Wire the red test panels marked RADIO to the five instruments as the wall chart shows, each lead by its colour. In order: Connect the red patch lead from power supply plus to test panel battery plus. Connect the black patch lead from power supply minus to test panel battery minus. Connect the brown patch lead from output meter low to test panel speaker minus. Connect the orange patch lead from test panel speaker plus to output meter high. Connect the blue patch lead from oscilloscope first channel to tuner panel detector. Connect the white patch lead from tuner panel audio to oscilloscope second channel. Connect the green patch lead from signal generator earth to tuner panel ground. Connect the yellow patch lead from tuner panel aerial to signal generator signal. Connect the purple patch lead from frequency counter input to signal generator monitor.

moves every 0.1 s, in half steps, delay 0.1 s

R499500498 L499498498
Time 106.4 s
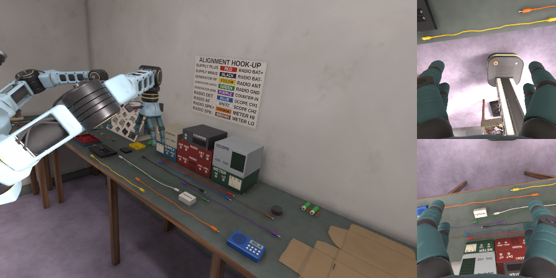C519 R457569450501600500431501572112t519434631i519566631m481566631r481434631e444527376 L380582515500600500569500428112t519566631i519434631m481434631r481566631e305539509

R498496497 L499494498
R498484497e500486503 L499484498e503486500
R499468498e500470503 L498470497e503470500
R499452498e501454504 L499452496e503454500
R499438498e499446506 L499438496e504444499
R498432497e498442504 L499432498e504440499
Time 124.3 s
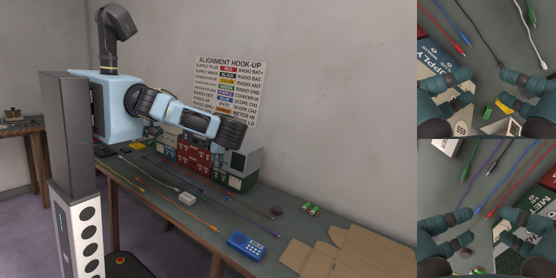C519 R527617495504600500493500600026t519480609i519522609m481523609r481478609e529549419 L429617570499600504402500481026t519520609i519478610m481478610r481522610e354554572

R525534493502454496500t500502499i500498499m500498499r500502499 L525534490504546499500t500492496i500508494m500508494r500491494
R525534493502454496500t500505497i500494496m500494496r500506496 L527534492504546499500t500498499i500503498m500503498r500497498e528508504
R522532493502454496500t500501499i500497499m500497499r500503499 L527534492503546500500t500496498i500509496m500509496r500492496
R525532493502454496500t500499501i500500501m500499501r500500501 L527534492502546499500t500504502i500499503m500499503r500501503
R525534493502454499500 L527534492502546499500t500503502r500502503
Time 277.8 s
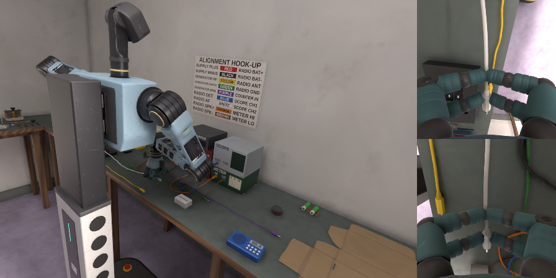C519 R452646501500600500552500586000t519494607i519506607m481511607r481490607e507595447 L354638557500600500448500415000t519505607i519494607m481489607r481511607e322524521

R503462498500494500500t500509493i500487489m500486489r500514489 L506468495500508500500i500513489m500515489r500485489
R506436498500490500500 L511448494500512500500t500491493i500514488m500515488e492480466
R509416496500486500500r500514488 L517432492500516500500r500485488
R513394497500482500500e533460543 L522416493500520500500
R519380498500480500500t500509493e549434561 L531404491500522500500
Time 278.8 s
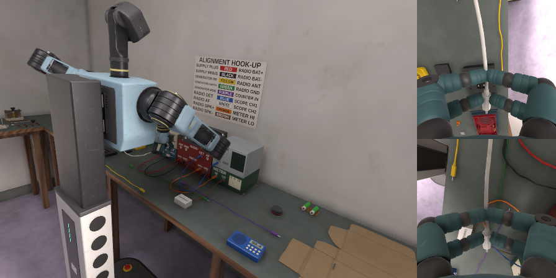C519 R463610503501600501529499596000t519495607i519506607m481511607r481490607e525572461 L372610557500600501426500433000t519505607i519495607m481490608r481511607e321518513

R584460521497478500500e563406487 L632464502500526500500
R585468515499478498500t500509493r500515488e555428473 L633470496500526500500
R582472508500478500500e545448463 L633474486502526499500
R578474496500476500500 L632474475502528499500
R572472485500476500500 L629472461502530499500
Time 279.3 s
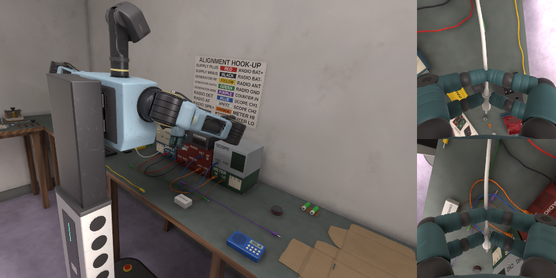C519 R480603507501600500513500599000t519495607i519506607m481511607r481490607e536557455 L399603556499600501414500448000t519505607i519495607m481490608r481511607e328531535

R566472474500474497500m500485488 L625470449502530499500
R559472465500474497500 L621470440502530499500
R553472454499474498500 L613470431502530499500
R546472445499474498500 L608472420502532499500
R540472437499472498500 L603470414502532499500e637554564
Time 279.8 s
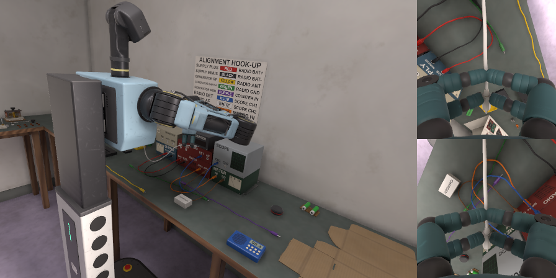C519 R493597500502600501494500600000t519495607i519506607m481511607r481490607e543552443 L425597544500600502405500468000t519505607i519495607m481490608r481511607e349547554

R537472434499472498500 L600472411500532500500e651542553
R545472443499472498500 L605472420500532500500e660528541
R553476457499474498500 L613474431500532500500e658504532
R562480470499472498500 L621480445502532499500e657472521
R567488479500472500500 L627486455502534499500e647466508
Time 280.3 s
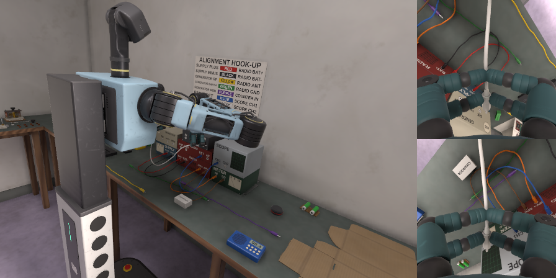C519 R503592489503600501474500596000t519495607i519506607m481511607r481490607e546548427 L448592529499600502400500491000t519505607i519495607m481490608r481511607e382551563

R570496486500468500500 L629496464502536499500e638476493
R573506490499466498500 L630504469500540497500e627492478
R572516492499464498500 L629516474500542497500e615500470
R572526495500462497500 L629526477500544497500e611500460
R572536498502460499500 L627536481500546497500
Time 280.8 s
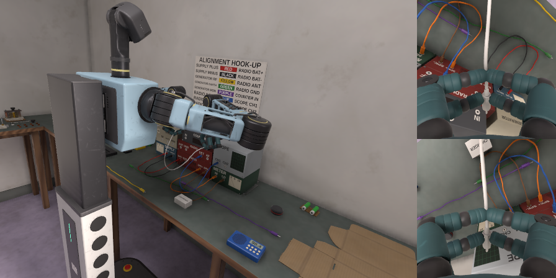C519 R518594487502600501451500587000t519495607i519506607m481511607r481490607e546546416 L475593522499600503402499519000t519505607i519495607m481490608r481511607e410548558

R570544499502460499500 L625544485502548496500
R566554500500460497500 L617560488501548494500
R560564502502462496500 L605576490501546494500
R548574503502466496500i500486488 L585594495501540494500
R534582504503472498500 L561606501501534494500
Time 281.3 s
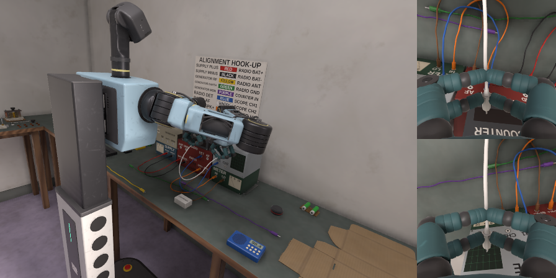C519 R533606488502600502428500570000t519495607i519506607m481511607r481490607e545547411 L499606519500600503414499550000t519505607i519495607m481490608r481511607e428551547

R521580504502478499500 L535606503501526494500
R509572506502484499500 L516598505501518494500
R502556503502490499500 L506578505500512497500
R498540501502494499500 L502560506500508497500
R497522500 L498536504
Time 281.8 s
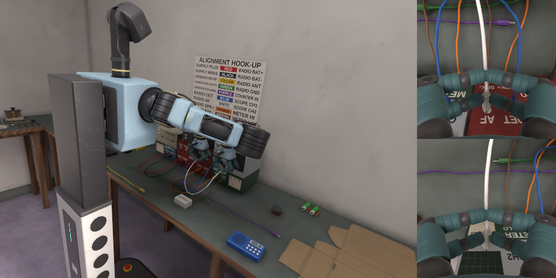C519 R536620489502600503421500561000t519495607i519506607m481511607r481490607e544551412 L505625519502600503421500562000t519505607i519495607m481490608r481511607e431559541

R497510500
hold
hold
hold
hold
hold
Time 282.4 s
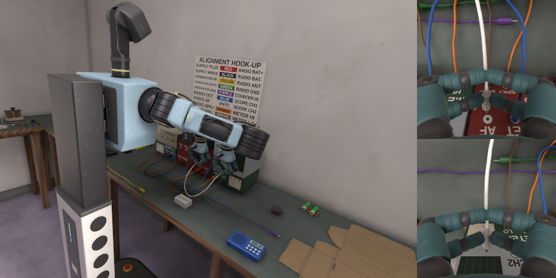C519 R536622489502600504420500560000t519495607i519505607m481511607r481490607e544552412 L505628520503600503422500562000t519505607i519495607m481490608r481511607e431560541

hold
R494498502 L496498501
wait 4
L499498506
L504496512
L508496517
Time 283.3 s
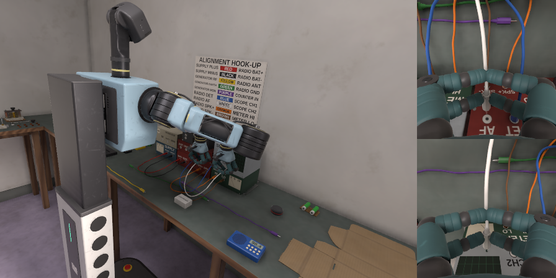C519 R535622489502600504420500560000t519495607i519505607m481511607r481490607e544552412 L505627520503600503422500562000t519505607i519495607m481490608r481511607e431560541

L509498518
L509502516
L508504514
L507504512
L507500512
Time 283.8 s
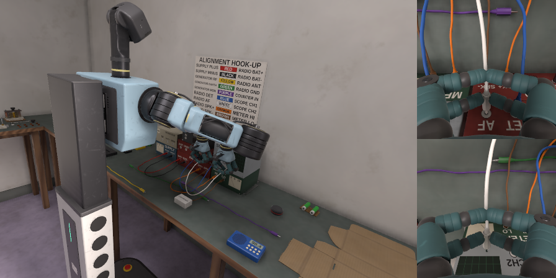C519 R535622489502600504420500560000t519495607i519505607m481511607r481490607e544552412 L507628524503600503422500562000t519505607i519495607m481490608r481511607e432560540

L508498514
L511498517
L512498519
L511500521
hold
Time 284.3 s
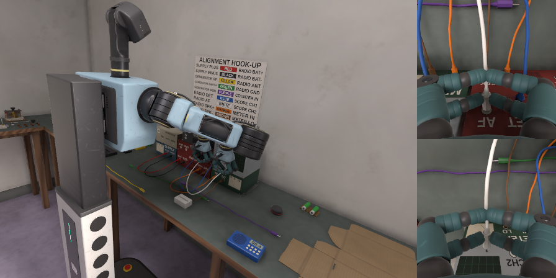C519 R535621489503600504420500560000t519495607i519505607m481511607r481490607e544552412 L509628526503600503422500562000t519505607i519495607m481490608r481511607e433559538

L507500515
L498500504
L493500498
L492500496
hold
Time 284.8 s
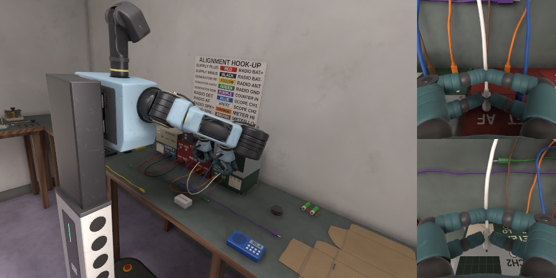C519 R535622489502600504420500560000t519495607i519505607m481511607r481490607e544552412 L509628526503600504422500562000t519505607i519495607m481490608r481511607e433560539

hold
hold
hold
hold
hold
hold
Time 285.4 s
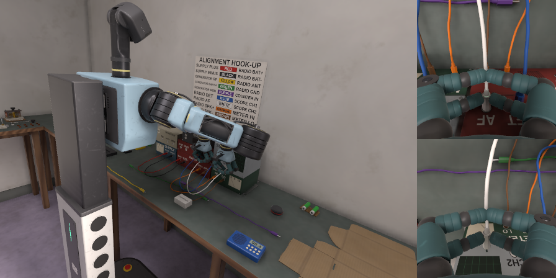C519 R536622489502600504420500560000t519495607i519505607m481511607r481490607e544552412 L509628526503600503422500562000t519505607i519495607m481490608r481511607e433560539

L496500498t500496496i500508493m500510492r500490492
Lt500505500i500497499m500501498r500499498
Lt500512502i500489502m500494501r500506501
Lt500512502i500488502m500493501r500507501
Lt500511502i500488502m500493502r500507502
Lt500504501i500494501m500496501
Li500498500r500501501
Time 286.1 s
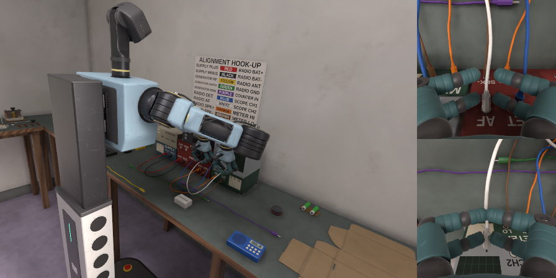C519 R535621489502600504420500560000t519495607i519505607m481511607r481490607e544552412 L509628526503600503422500562020t519518609i519482609m481483609r481517609e433560539

L497496500t500499500i500501500m500501500
L495482496t500499500m500501500
R496498501 L490468493
R488498507 L474456492500492500500
R478500517 L455452494498484501500
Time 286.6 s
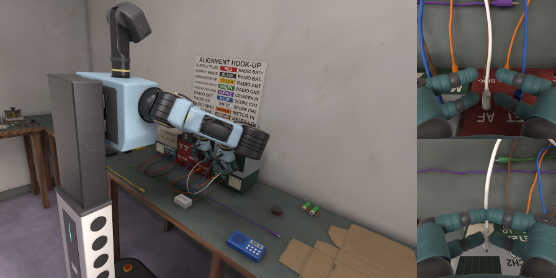C519 R535622489502600504420500560000t519495607i519505607m481511607r481490607e544552412 L508624525503600503421500562019t519518609i519482609m481483609r481518609e432558541

R465502530 L434456500498472501500
R455504540 L418462505497464502500
R456506544 L409468507495458504500
R463512544 L408472505495456504500
R481520537 L415476505495460504500
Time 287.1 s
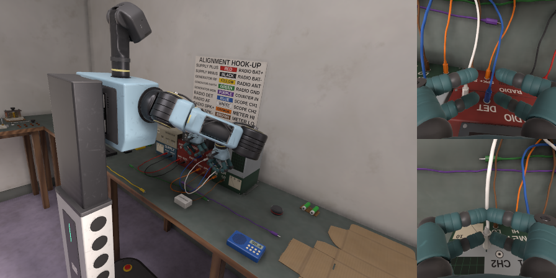C519 R528623497502600503420500560000t519495607i519506607m481511608r481490607e544556421 L492616526502600502409501540019t519518609i519483609m481483609r481518609e419558551

R498526530 L426480502497466502500e446496531
R507524522 L442484499497474502500
R508518517 L456488498497480502500
R506510511 L473494501
hold
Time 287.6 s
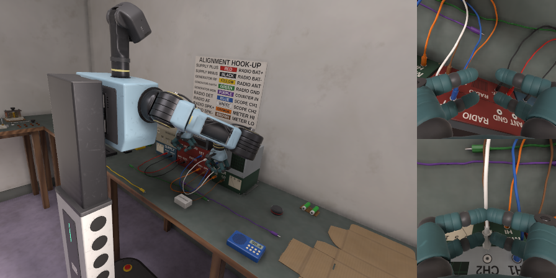C519 R528627502502600503420500560000t519495607i519506607m481511608r481490607e543559426 L481613526501600500403501523019t519518609i519483609m481483609r481518609e410558556

hold
hold
hold
R502496506
R507492512
R511492517
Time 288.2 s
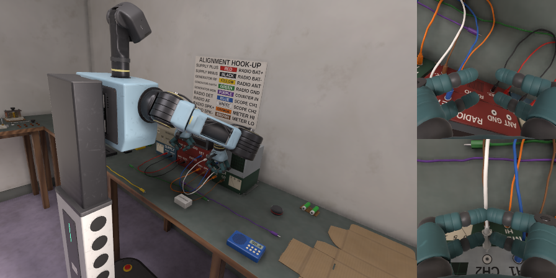C519 R529627503502600504420500560000t519495607i519506607m481511608r481490607e543559427 L480613526500600500402500522019t519518609i519483609m481483609r481518609e410558556

R511494517
R509500516
R510504513
R507504512
R507500512
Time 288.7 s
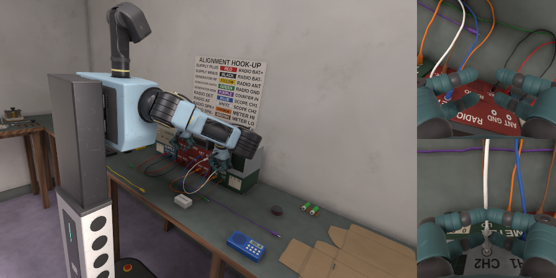C519 R532628506502600504420500561000t519495607i519506607m481511608r481490607e543559430 L480613526500600500402500522019t519518609i519483609m481483609r481518609e410558556

R508498514
R511498517
R512498519
R512498519
R512498516 L498500501
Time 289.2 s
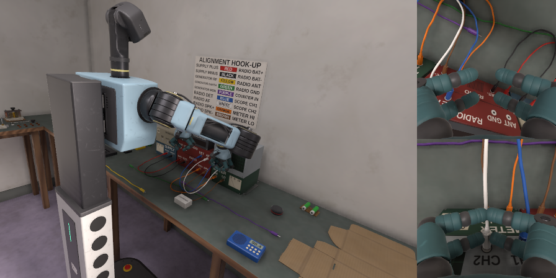C519 R533627508503600504420500560000t519495607i519506607m481511608r481490607e543560432 L480613526500600500402500522019t519518609i519483609m481483609r481518609e410558556

hold
R500498503
R495500496499500498500
R494500495
hold
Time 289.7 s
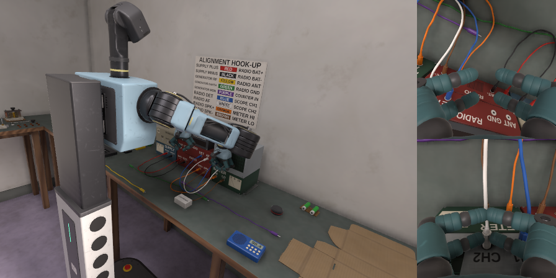C519 R533627509503600504420500560000t519495607i519506607m481511607r481490607e543560432 L480613526500600500402500522019t519518609i519483609m481483609r481518609e410558556

hold
hold
hold
Rt500504496i500492492m500490492r500510492
Rt500495500i500503498m500499498r500501498
Rt500488502i500511501m500506501r500493501
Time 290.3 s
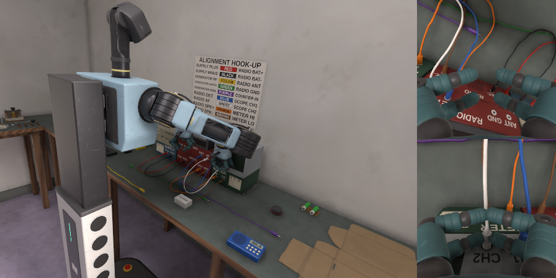C519 R533627509503600503420500561000t519495607i519506607m481511608r481490607e543560432 L480613526500600500402500522019t519518609i519483609m481483609r481518609e410558556

Rt500487503i500512502m500507502r500493502
Rt500489502i500511502m500507502r500493502
Rt500496501i500505501m500504501
Rm500501500r500499500
R499496498t500501500
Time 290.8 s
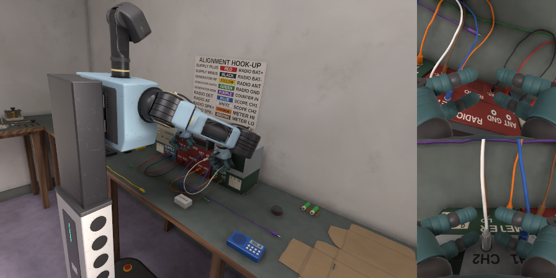C519 R533627508503600503420501560021t519481609i519518609m481518609r481482609e543560432 L480613526500600500402500522019t519518609i519483609m481483609r481518609e410558556

R496482495t500501500
R491466492 L494498499500498500500
R476460488500508500500 L483500501500492500500
R460462488500520500500 L465502504500484500500
R444476490500532500500 L446506509500476500500
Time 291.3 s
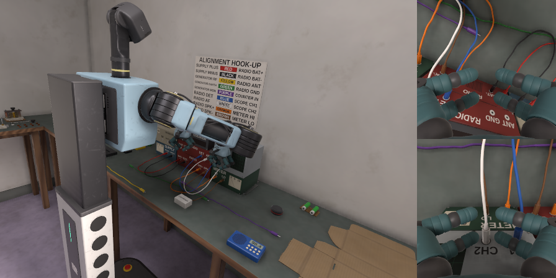C519 R530622507503600504423500564020t519482609i519518609m481518609r481482609e543558430 L478613526500600500402500518019t519518609i519483609m481483609r481518609e408558557

R432488494498540501500e497504515 L430508514500470500500
R425498494498546501500 L421508515500466500500
R425500494498548501500 L418508515500464500500
R424500493498548501500 L420508514501464502500
R424500493500548503500 L420508514501464502500
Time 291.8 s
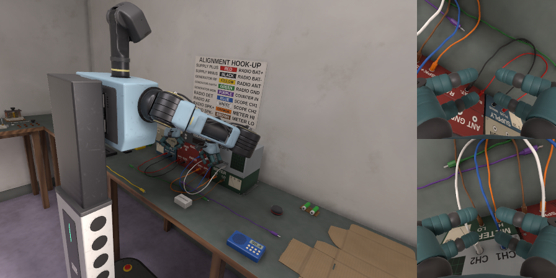C519 R514621505504600502450501587020t519482609i519518609m481518609r481482609e542560433 L461615530501600501400501492019t519518609i519483609m481483609r481518609e393559560

R426502492500548503500 L420510514500464503500
R426502492500548503500 L420510514498464501500
R424504493498548501500 L420512514498464501500
R424506493498548501500 L420516514500464500500
R423508491500548500500 L421520512500464503500
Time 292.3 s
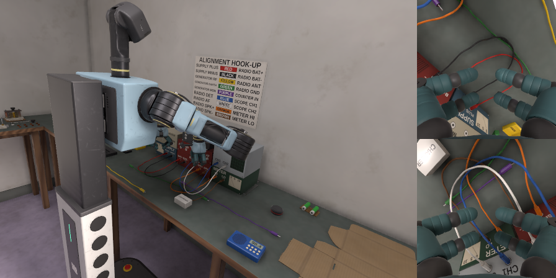C519 R498622504503600500483501599020t519482609i519518609m481518609r481482609e539566439 L445618533501600500406501466019t519518609i519483609m481483609r481518609e375559560

R423512488501548502500 L421524512500464503500
R423514488501548502500 L421526512500464503500
R423516488501548502500 L421528512500464500500
R423516488501548502500 L420530514500464500500
R423516488501548502500e468534527 L420530514500464500500
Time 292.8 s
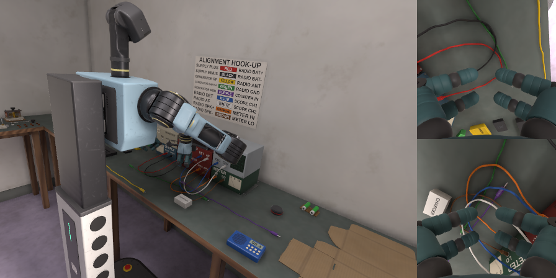C519 R484625502502600500514500599020t519482609i519518609m481518609r481482609e533573444 L430623536500600500417500445019t519518609i519483609m481483609r481518609e357556556

R423516488501548502500 L420532514501464502500
R426518489501548502500 L423536514501464502500
R430522488500544503500 L426554512500466503500
R436528489501540502500 L435574510498470501500
R453530491501530502500 L452586507500478500500
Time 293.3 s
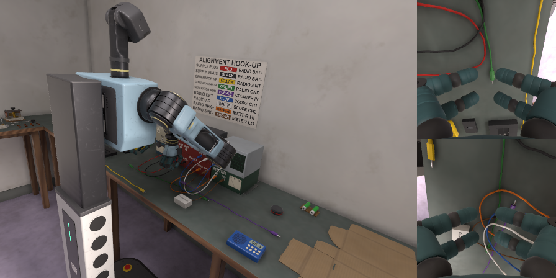C519 R467630500501600499549500587020t519482609i519518609m481518609r481482609e524581449 L413635539500600500435499424019t519518609i519483609m481483609r481518609e344551549

R470528493501518502500 L470586503500486500500
R486522495 L486572501e510518503
R498516497 L493554498
R500510497 L499530498
hold
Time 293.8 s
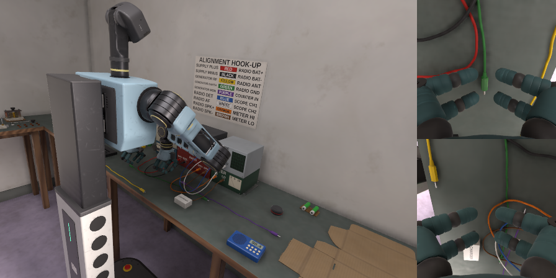C519 R465634500500600500553500585020t519482609i519518609m481518609r481482609e522584449 L410647539499600500438499422019t519518609i519483609m481483609r481518609e344555548

hold
L500500497
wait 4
R502500496 L503498498
hold
L503498498
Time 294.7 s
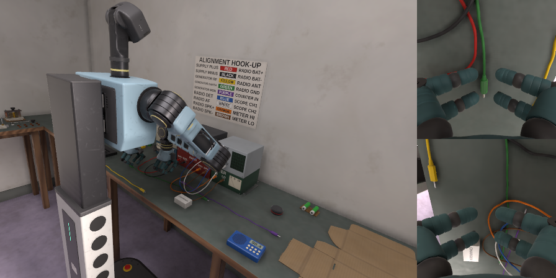C519 R465634500500600500553500585020t519482609i519518609m481518609r481482609e522584449 L410648539500600500438500422019t519518609i519483609m481483609r481518609e345555549

R503500498
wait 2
R500498497
L500506497502502499500t500498499i500502499m500502499r500498499
L500518497502508499500t500495497i500507496m500507496r500493496
L500530497502510499500t500498499i500504498m500503498r500496498
L499540496t500495497i500508495m500508495r500492495
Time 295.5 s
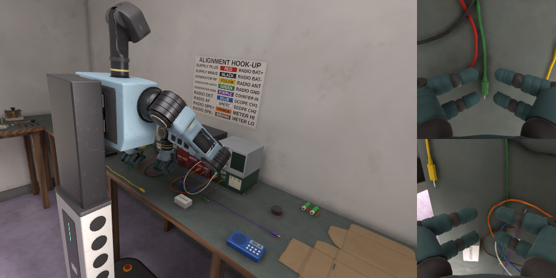C519 R465634500500600500553500585020t519482609i519518609m481518609r481482609e522584449 L411650539500600500436500423013t519515608i519486607m481486607r481514608e346556549

L500540497t500501502i500498502m500498502r500502502
L499534496
L500522497
L500512497m500497502
hold
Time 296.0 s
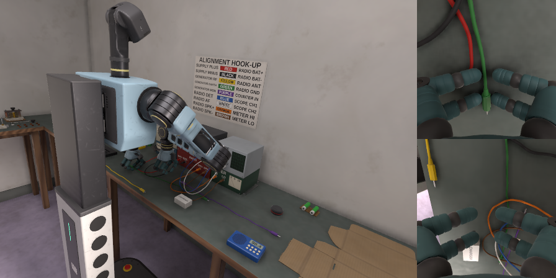C519 R465634500500600500553500585020t519482609i519518609m481518609r481482609e522584449 L411656539500600500434501425012t519514608i519486608m481486608r481514608e347559549

Li500498502m500498502r500502502
Lt500502502
Lr500503503
Lt500497502i500503502m500503502r500497502
hold
Lt500496501i500504501m500504501r500496501
Lt500496501i500504501m500499501r500502501
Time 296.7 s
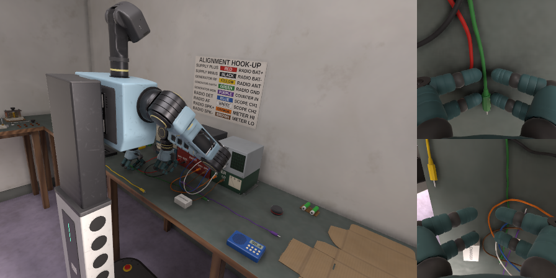C519 R465634499500600500553500585020t519482609i519518609m481518609r481482609e522584449 L411656539501600501434501425006t519511608i519489608m481487608r481512608e347559549

Lt500496501i500504501r500502501
Lt500496501i500504501
Lt500496501i500504501
Lt500496501i500504501
Lt500499499i500502499m500502499r500498499
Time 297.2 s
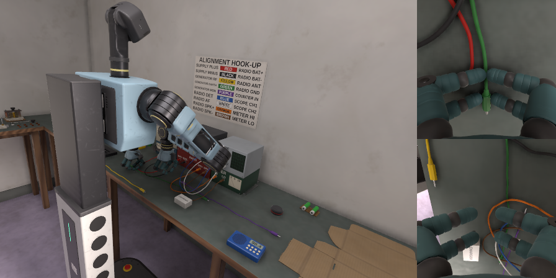C519 R465634499500600500553500585020t519482609i519518609m481518609r481482609e522584449 L411656539501600500434501425000t519507609i519492609m481487608r481513608e347559549

Lt500496496i500508494m500509495r500492495
Lt500492494i500513490m500514491r500487491
Lt500491494i500514490m500514491r500486491
L498504497r500487492
L498494497t500493495r500488492
